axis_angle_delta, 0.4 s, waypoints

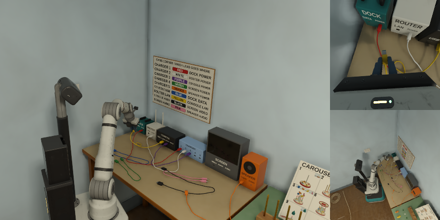R 463 524 98, 34 27 -90, 60 -80 -1, 15. Base. Camera -265 -1194 970, 46 81 -36, 87 -49 3

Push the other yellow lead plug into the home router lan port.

position: 5.8 0.2 -4.0; rotation: 0.00 0.01 -1.00 20.9; gripper: 0.8
base: 0.0 0.0 0.0
